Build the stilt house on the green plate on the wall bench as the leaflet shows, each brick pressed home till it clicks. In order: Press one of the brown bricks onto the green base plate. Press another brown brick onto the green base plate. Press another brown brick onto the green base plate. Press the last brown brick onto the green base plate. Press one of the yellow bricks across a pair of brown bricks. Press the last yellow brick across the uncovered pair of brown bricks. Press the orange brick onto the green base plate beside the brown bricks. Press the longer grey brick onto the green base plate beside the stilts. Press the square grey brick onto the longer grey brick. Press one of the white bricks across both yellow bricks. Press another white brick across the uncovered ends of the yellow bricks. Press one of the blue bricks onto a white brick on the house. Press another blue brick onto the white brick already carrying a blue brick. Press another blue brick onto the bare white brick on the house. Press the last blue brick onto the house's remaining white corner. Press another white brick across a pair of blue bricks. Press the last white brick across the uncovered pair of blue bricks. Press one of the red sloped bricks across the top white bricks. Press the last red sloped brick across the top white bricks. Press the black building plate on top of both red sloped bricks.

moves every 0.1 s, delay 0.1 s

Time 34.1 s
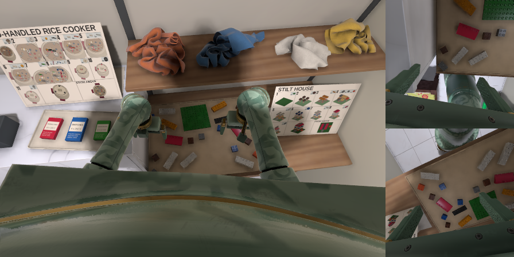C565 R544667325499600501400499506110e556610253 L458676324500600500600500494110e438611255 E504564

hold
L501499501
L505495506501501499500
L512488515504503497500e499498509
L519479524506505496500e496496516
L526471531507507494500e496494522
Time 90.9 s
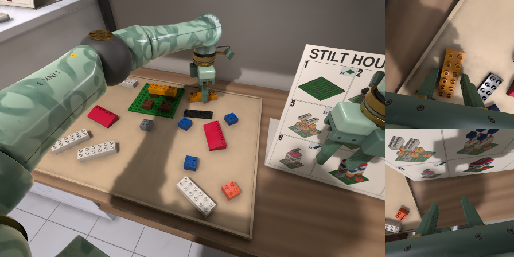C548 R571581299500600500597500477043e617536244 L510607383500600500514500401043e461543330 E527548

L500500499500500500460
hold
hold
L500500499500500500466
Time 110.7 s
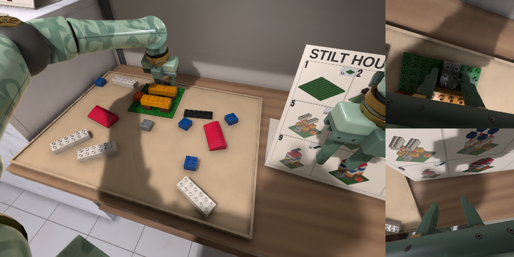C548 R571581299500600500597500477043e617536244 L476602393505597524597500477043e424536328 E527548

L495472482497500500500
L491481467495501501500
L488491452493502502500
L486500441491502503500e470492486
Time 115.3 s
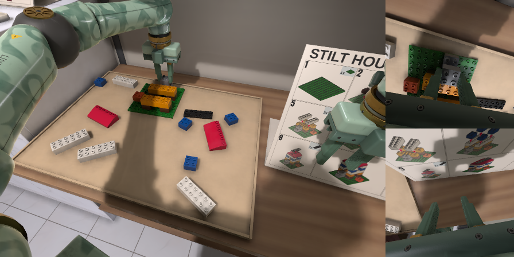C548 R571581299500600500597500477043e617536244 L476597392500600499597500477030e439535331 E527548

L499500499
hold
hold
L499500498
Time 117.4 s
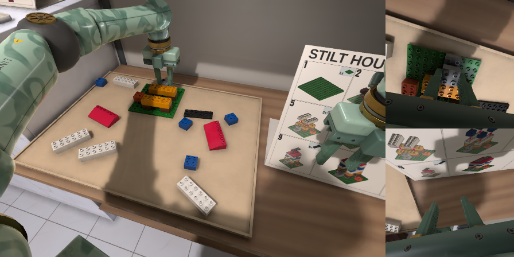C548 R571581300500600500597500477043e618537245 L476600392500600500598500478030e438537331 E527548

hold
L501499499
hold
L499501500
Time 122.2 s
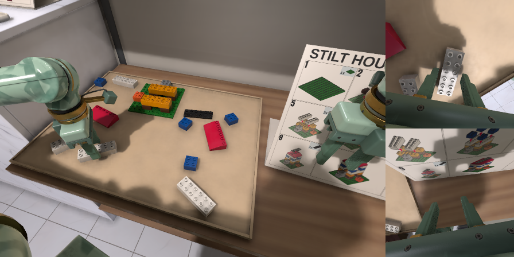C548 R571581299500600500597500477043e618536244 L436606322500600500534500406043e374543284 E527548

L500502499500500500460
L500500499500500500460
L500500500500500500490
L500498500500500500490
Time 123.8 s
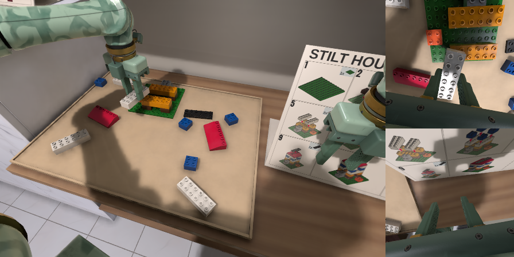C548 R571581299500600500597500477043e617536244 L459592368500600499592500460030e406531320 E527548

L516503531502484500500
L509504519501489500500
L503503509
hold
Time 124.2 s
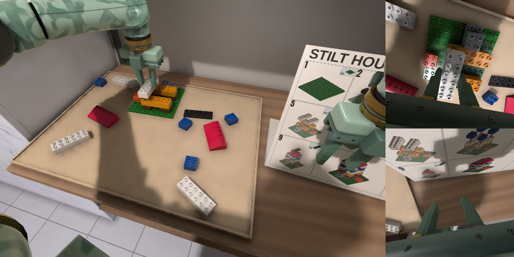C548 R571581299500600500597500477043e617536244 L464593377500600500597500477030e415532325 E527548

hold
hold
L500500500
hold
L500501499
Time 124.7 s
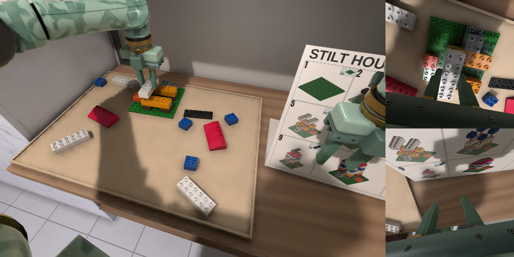C548 R571581299500600500597500477043e617537244 L464593378500600500597500477030e415532325 E527548

L500503499501499500500
L500504500
L500504500
L500504499
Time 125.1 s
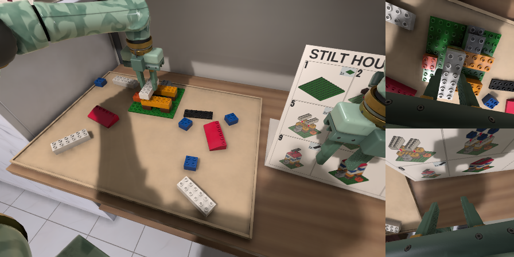C548 R571581299500600500597500477043e617537244 L465595378500600501598501478030e415532325 E527548

L500505499
L500507499
L500511499
L499515499499500500500
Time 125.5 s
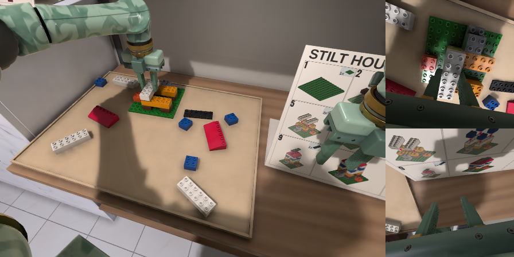C548 R571581300500600500597500477043e617537245 L465596378500600501598501478030e415533325 E527548

L499518499498500500500
L499518499
hold
hold
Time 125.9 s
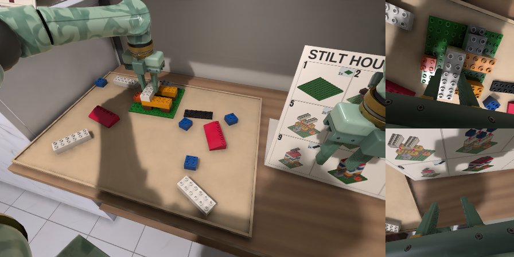C548 R571581300500600500597500477043e617537245 L465597379500600501598500478030e416534326 E527548

L499509499
L499501498499500500500
L499500495
L499500489e493495496
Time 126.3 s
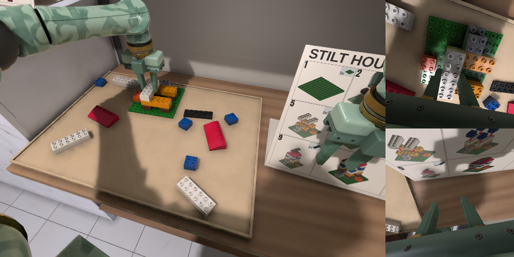C548 R571581299500600500597500477043e617537244 L465596377500600501598500478030e415533325 E527548

L497500479
L495500471
L494500466
L494500462
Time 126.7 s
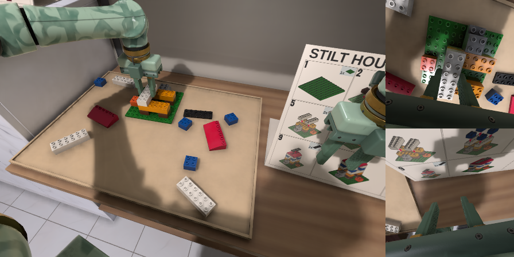C548 R571581299500600500597500477043e617536244 L463596369500600501597500478030e409532322 E527548

L494500461
L494500462
L494500461
L495500461
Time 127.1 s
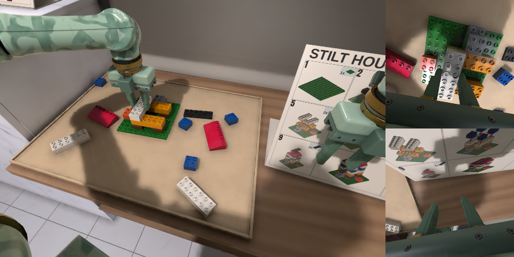C548 R571581299500600500597500477043e617536244 L461596353500600501598500478030e399532316 E527548

L495500464
L495500469
L496500477
L498500486
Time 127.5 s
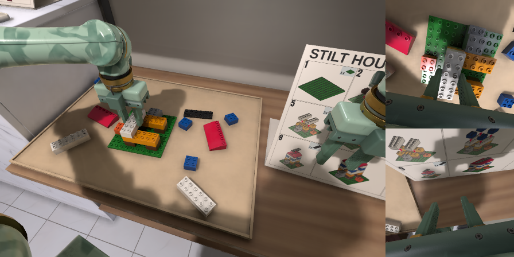C548 R571581299500600500597500477043e618536244 L459596336500600501597500478030e391534309 E527548

L499500493
hold
hold
hold
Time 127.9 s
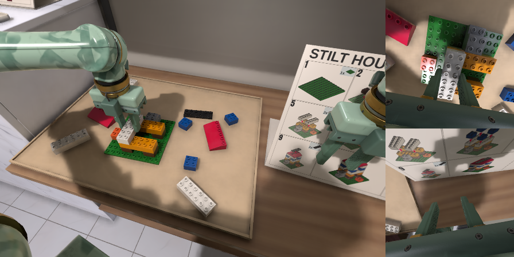C548 R571581299500600500597500477043e617536244 L458596334500600501597500478030e391534308 E527548

hold
L500500500499500500513
hold
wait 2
L500498499500501500500
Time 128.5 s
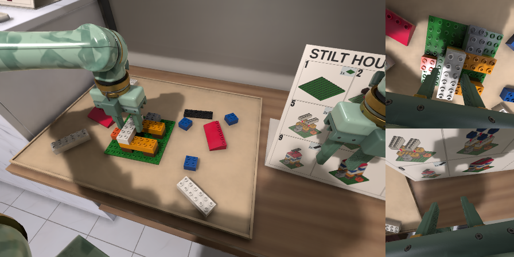C548 R571581299500600500597500477043e617536244 L458596334500600500598500478043e391534308 E527548

L499489499
L495480499500502500500
L484479498500507500500
L472484497500512500500
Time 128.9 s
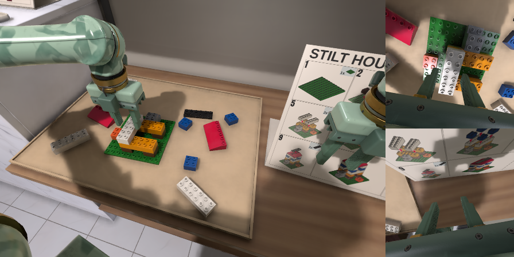C548 R571581299500600500597500477043e617536244 L457591334500600500597500474043e388534306 E527548

L460494497500517500500
L450503496500521500500
L445511496500523500500
L445515496500524501500e479524456
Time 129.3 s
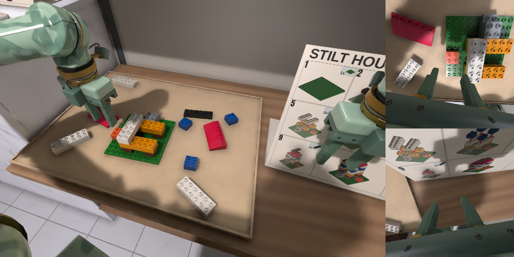C548 R571581299500600500597500477043e618536244 L438589332501600501586499449043e376541289 E527548

L448518496500523501500e484524460
L454520496500520501500e489520465
L466518497500514501500e493515474
L479515498500509501500
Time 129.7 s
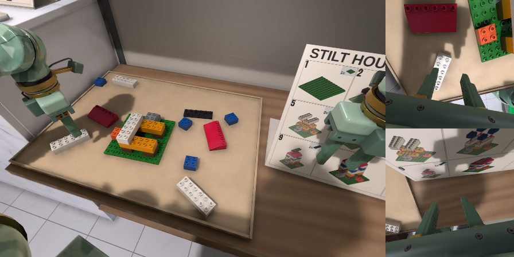C548 R571581299500600500597500477043e618536244 L419596331501600500568499426043e371548276 E527548

L490509500
hold
hold
hold
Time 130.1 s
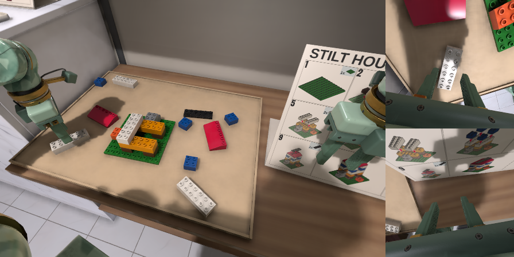C548 R571581299500600500597500477043e618536244 L414600331500600500562500421043e371551272 E527548

L500504500500501500500
L499510500500502500500
L499513500
L499514500
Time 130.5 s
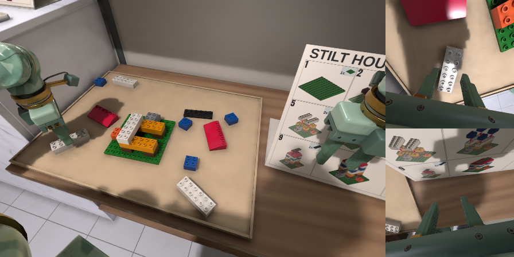C548 R571581299500600500597500477043e618536244 L413603331500600500560500420043e371551272 E527548

L500511500
L500506500501500500460
L500502499500500500460
L500500499500500500460
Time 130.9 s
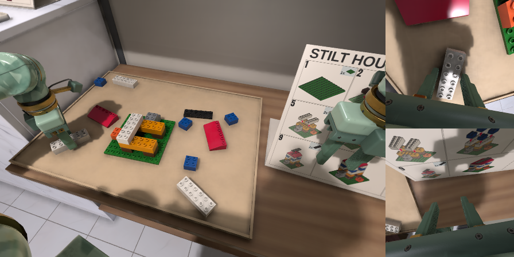C548 R571581299500600500597500477043e618536244 L413607331500600500560500420030e371552272 E527548

L500499500500500500490
L501497500500500500490e501503501
L506488499500498500490e501499504
L514478499500495500500e501493509
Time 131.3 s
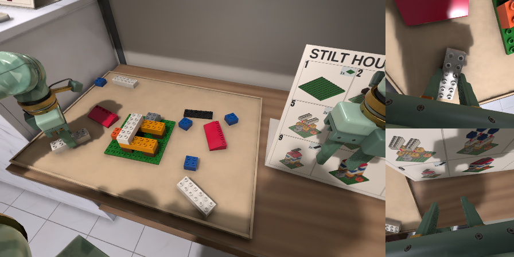C548 R571581299500600500597500477043e618536244 L414606331500600500561500420030e371552272 E527548

L527471499500492500500e504486520
L539468499500488500500e508481530
L547470498499485500500
L552473498499483500500
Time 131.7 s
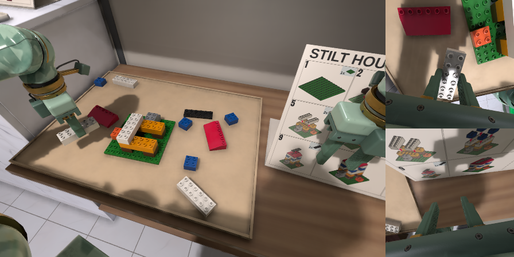C548 R571581299500600500597500477043e618536244 L427594331500600500572501430030e373547280 E527548

L554479498500482499500
L554483499500482499500
L554490499500482499500
L553496498500483499500e535476538
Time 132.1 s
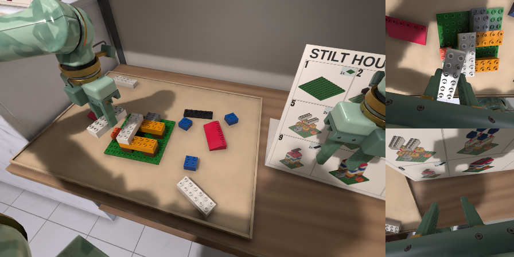C548 R571581299500600500597500477043e617536244 L450585330499600500588501452030e382536299 E527548

L550504498500484499500e537478533
L544511499500485499500
L532518500500489499500
L520520500500494499500
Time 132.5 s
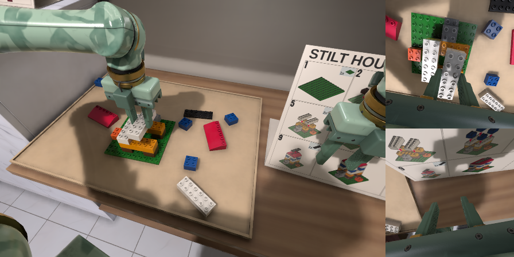C548 R571581299500600500597500477043e617536244 L472590330499600500597501475030e401527316 E527548

L508513500501497499500
hold
L500500500
hold
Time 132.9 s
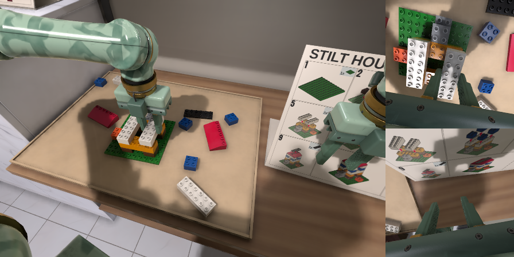C548 R571581299500600500597500477043e618536244 L474593330500600501597500477030e403528318 E527548

L500500500
L499502500
L499504501
L499505501
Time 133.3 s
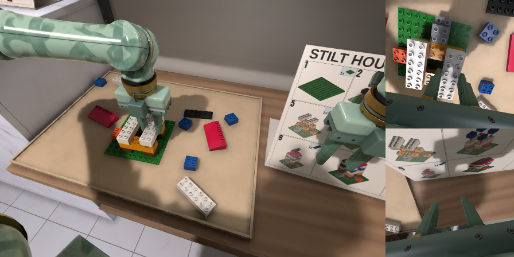C548 R571581299500600500597500477043e617536244 L474594330500600500597500477030e403529318 E527548

L499505500
L500505499
L500505499
L500508499
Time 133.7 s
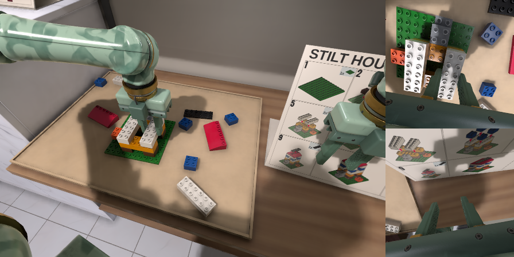C548 R571581299500600500597500477043e618537245 L474596331500600501597500477030e403530318 E527548

L500512499499500500500
L500516499
L499516499498500500500
L499517499
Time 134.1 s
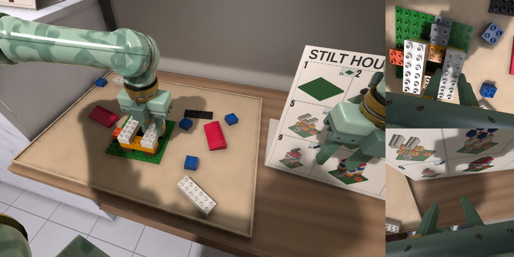C548 R571581300500600500597500477043e618537245 L474597331500600501597500477030e404530319 E527548

hold
hold
L500509499499500500500
L500501499500500500513
L500500499
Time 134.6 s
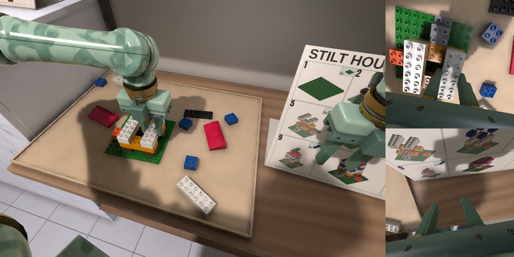C548 R571581299500600500597500477043e618537245 L474597331500600501597500477036e403530318 E527548

L500498499
hold
L500496499
L504485497
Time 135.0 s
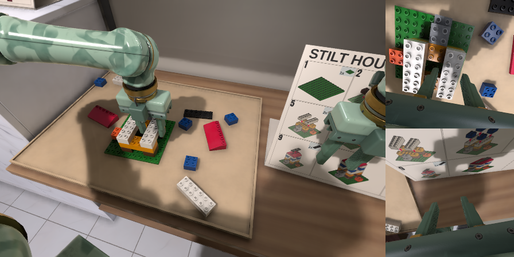C548 R571581299500600500597500477043e618536244 L474596330500600501597500477043e403530318 E527548

L510475493500499500500
L519478487
L527489482499499500500
L533501478499498500500
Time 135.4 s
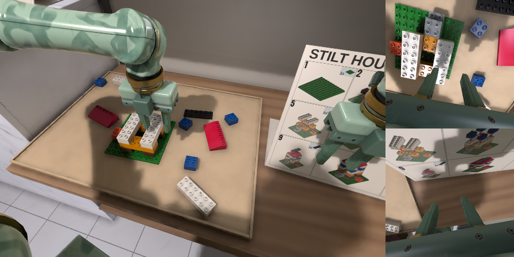C548 R571581299500600500597500477043e618536245 L480588327500600501598500478043e407526320 E527548

L535510476
L534517476500499500500
L530522479500499499500
L522522485500499499500
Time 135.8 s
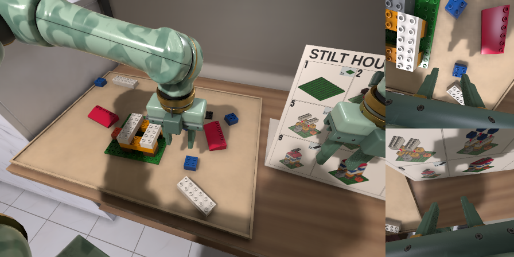C548 R571581299500600500597500477043e617536244 L496595316499600500598501481043e426524327 E527548

L513519491
L506512495
hold
hold
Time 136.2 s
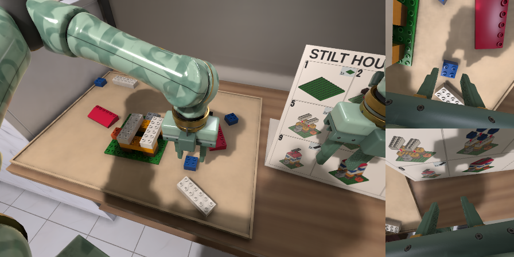C548 R571581299500600500597500477043e617536244 L500600313500600500598500481043e432526329 E527548

hold
L499505499
L499510499
L499514499
L499515500
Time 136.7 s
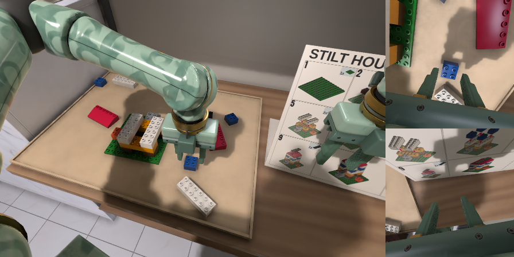C548 R571581299500600500597500477043e617536244 L500603313500600500598500481043e432529329 E527548

L499511500
L500506499500501500460
L500502499500501500460
L500501500500500500460
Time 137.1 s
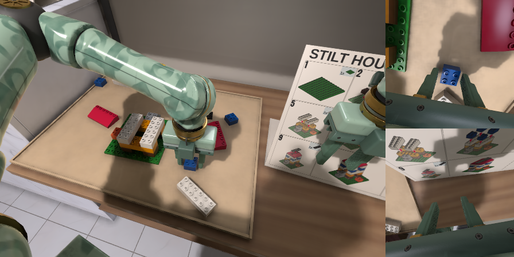C548 R571581299500600500597500477043e618536244 L500607313500600500598500480041e432531330 E527548

hold
L498497500
L493483502
L485467505
